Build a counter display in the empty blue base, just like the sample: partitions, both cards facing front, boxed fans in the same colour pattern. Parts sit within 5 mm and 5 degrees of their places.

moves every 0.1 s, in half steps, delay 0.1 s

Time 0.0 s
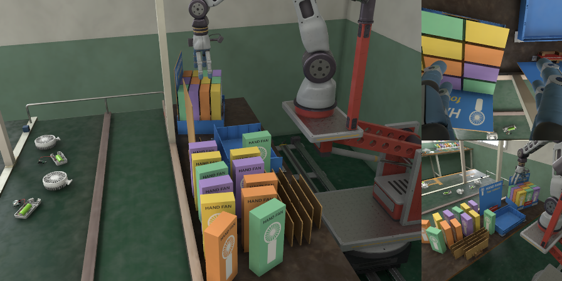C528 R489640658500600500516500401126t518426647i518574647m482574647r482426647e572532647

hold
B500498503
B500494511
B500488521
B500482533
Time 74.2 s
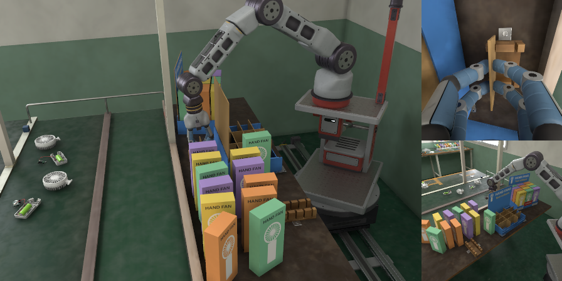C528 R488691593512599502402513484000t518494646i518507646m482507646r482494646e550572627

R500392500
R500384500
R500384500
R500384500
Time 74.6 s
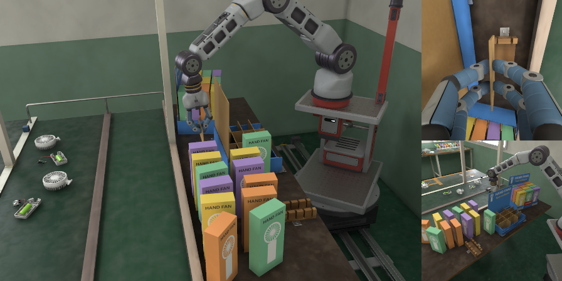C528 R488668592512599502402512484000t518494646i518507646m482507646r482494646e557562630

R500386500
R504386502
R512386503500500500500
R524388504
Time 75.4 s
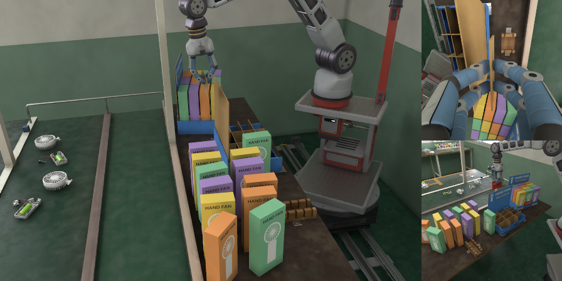C528 R497622594510599501402510484000t518494646i518507646m482507646r482494646e576544638

R602492516496500502500
R602532516496500502500
R594560517496500502500
R589574515496500502500
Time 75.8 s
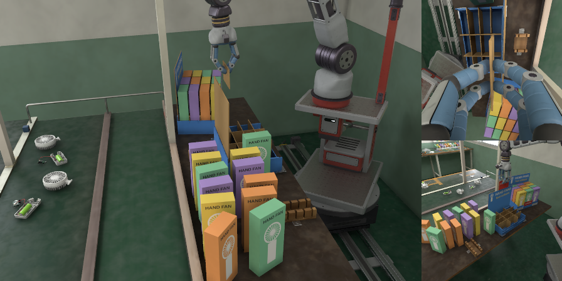C528 R517622598508600498402508484000t518494646i518507646m482507646r482494646e593534645

R587574515496500502500
R585576515496500502500
R585578515496498502500
R583580514496500502500
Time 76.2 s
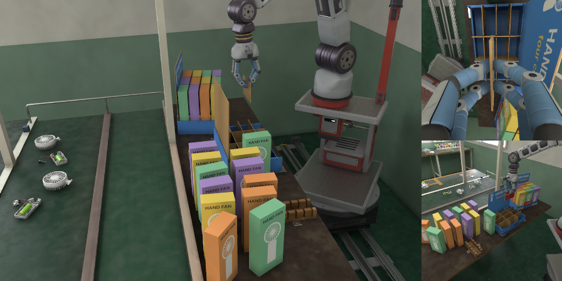C528 R535638601506600495402505483000t518494646i518507646m482507646r482494646e603530649

R577584512496500502500
R565592511
R551600510498500500500
R535606505498500500500
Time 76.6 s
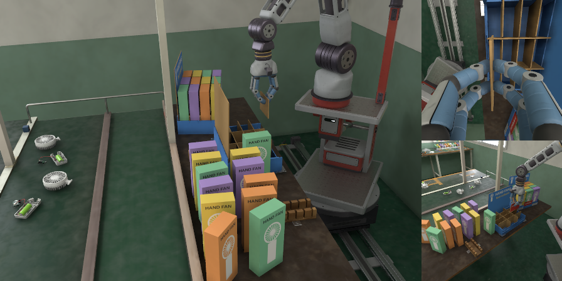C528 R550657603505600493402503483000t518494646i518507646m482507646r482494646e604531648

R520608502
R508596501
R502574502
R500540500
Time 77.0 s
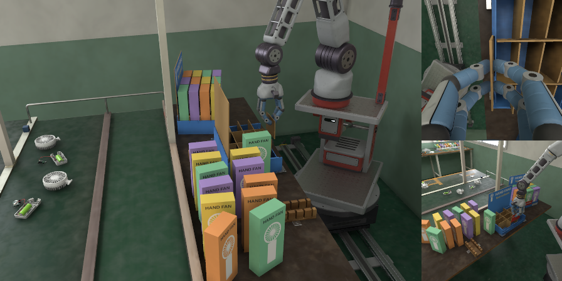C528 R554678604505600493402503483000t518494646i518507646m482507646r482494646e592536639

R500514500
hold
hold
R500512500
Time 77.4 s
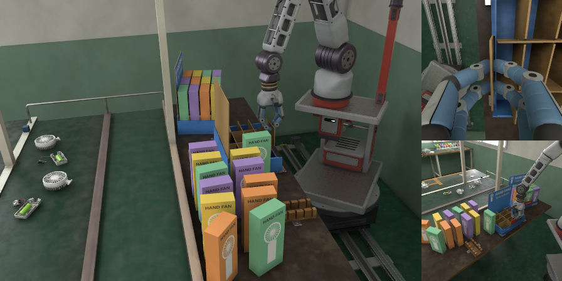C528 R554681604505600492402503483000t518494646i518507646m482507646r482494646e590537638

R500522500500498498500
R496522498
R494514498
R494512498
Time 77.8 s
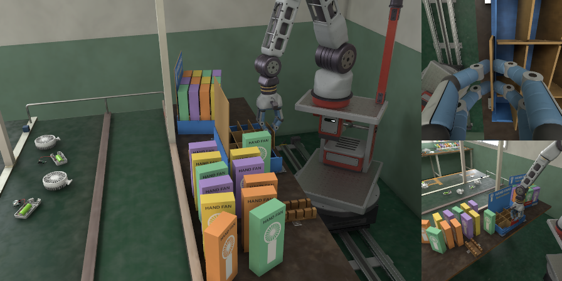C528 R553685604506600492402504482000t518494646i518507646m482507646r482494646e587539636

R496514500
R498512502
R500510506
R500506506
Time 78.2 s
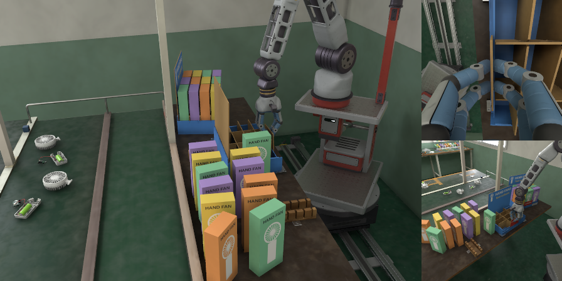C528 R553688604505600492402504482000t518494646i518507646m482507646r482494646e585540635

R498506506502500500500
R500504504504500500500
R500504500506500502500
R500504498
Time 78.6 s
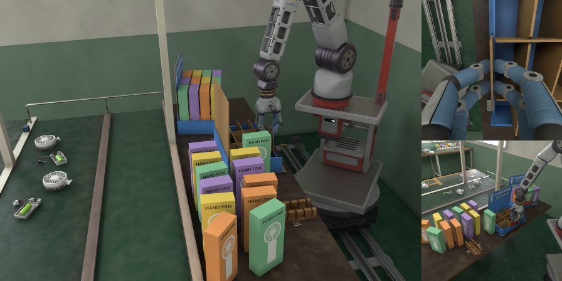C528 R553689605505600495402504482000t518494646i518507646m482507646r482494646e584541634

R500504496504502502500
R502504498506502500500
R502504496506500500500
R500508494504500502500
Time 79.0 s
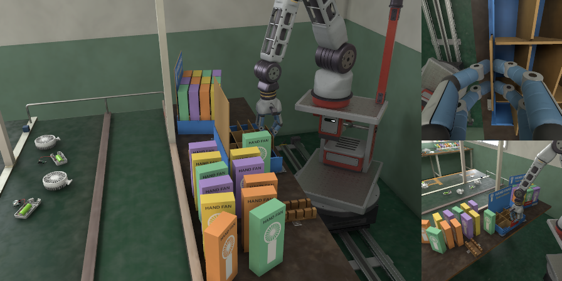C528 R553690604505600498402505483000t518494646i518507646m482507646r482494646e584542632

R502510494504500502500
R502508496
hold
hold
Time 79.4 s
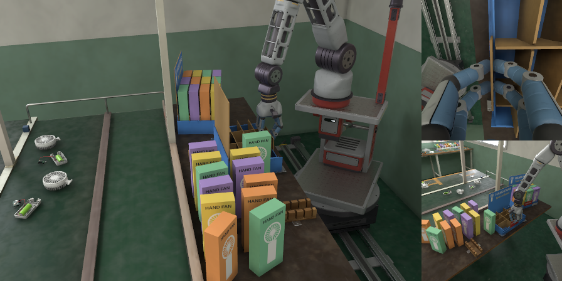C528 R553691603504600500402504483000t518494646i518507646m482507646r482494645e583543630

R500516500t500509495i500486493m500486493r500512494
R500530500t500503498i500495498m500495498r500504498
R500524500t500499500i500501500m500501500r500499500
R500508500
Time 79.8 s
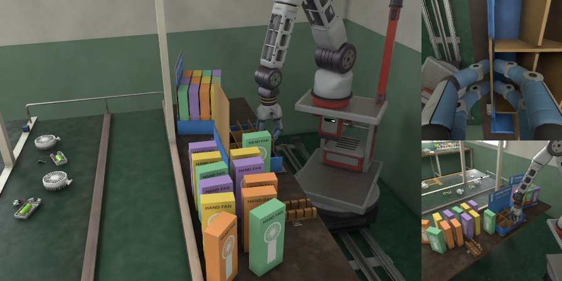C528 R553695603504600500402504483000t518492646i518508646m482508646r482492646e581545628

Ri500501500m500501500
Rt500499500r500499500
Rt500497500i500503500m500503500r500497500
R500496500t500492500i500507500m500507500r500492500
R500474500t500490500i500510500m500510500r500490500
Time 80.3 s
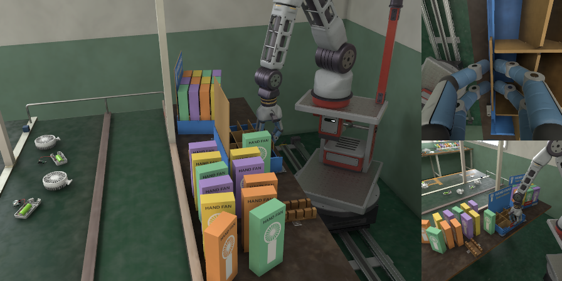C528 R553695603504600500402504483005t518490646i518511646m482511646r482490646e581545628

R500446500t500489500i500511500m500512500r500488500
R500420500t500489500i500512500m500512500r500488500
R500406500t500489500i500512500m500512500r500488500
R500400500t500489500i500512500m500512500r500488500
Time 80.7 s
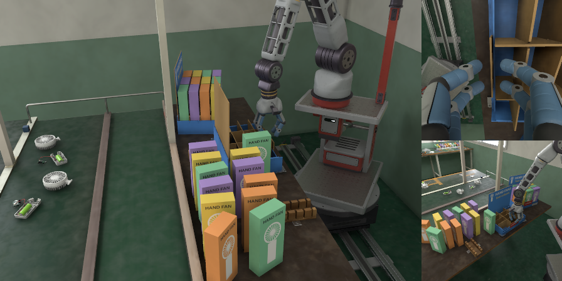C528 R553683603504600500402504483033t518476646i518524646m482524646r482476646e591537636

R500400500t500489500i500511500m500512500r500488501
R500400500t500489500i500511500m500511500r500488500
R500402500t500489500i500512500m500511500r500488500
R498416498t500489500i500512500m500512500r500488500
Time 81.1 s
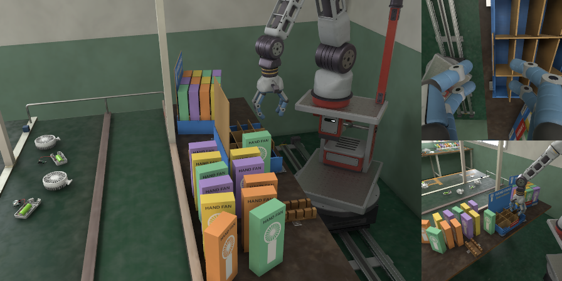C528 R553661603504600500402504483060t518461646i518538647m482538646r482462646e605530647

R500438500t500489500i500512500m500512500r500488500
R500466500t500489500i500511500m500512500r500489500
Rt500491500i500510500m500510500r500491500
Rt500494500m500506500r500494500
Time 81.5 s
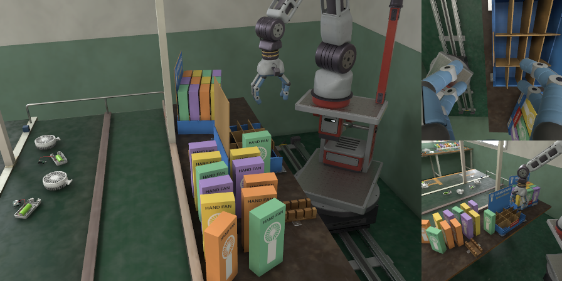C528 R553650603504600500402504483089t518447647i518552647m482553647r482448647e610529651

hold
hold
B501501499
B506505498
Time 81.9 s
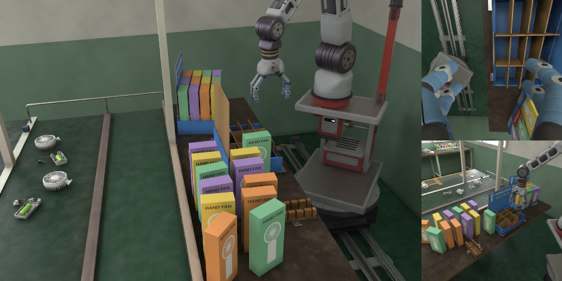C528 R553650603504600500402504483098t518443647i518557647m482557647r482443647e610529651

B512510496
B519516493
B526522490
B532527488
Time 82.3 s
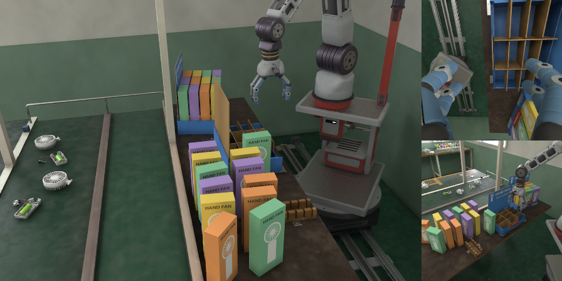C528 R552650598504600500401504485098t518443647i518557647m482557647r482443647e610529642

B537532486
B542537484
B546541482
B548545481
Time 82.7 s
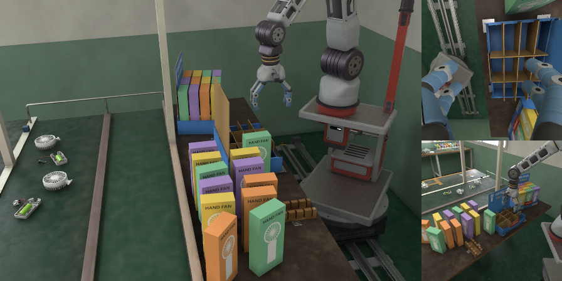C528 R551650582504600500401504489098t518443647i518557647m482557647r482443647e610529623

B550548480
B552550479
B552551478
B550552479
